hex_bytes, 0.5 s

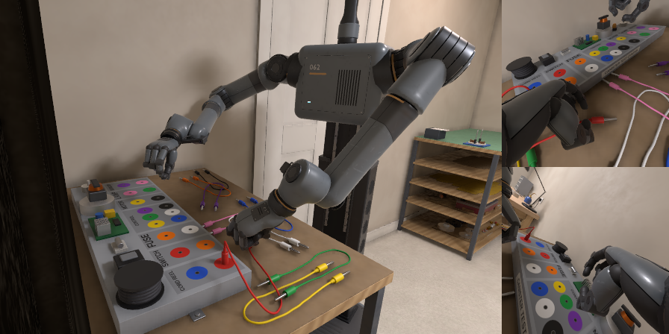R -238 271 788, -7 86 -50, -15 -51 -85, 9, tips 17 28 108, 26 64 109, 6 44 75, -13 40 67. L 11 374 653, -1 90 43, 96 -11 25, 9, tips 17 -28 108, 25 -64 109, 6 -44 75, -13 -40 67. Base. Camera 408, 1 28 96, 100 -4 0

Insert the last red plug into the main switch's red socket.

800800800800800800E7E8008008008008008008008008008008008007CF7F599A8078067E7E8F800800800800800800800800800800800800800800800
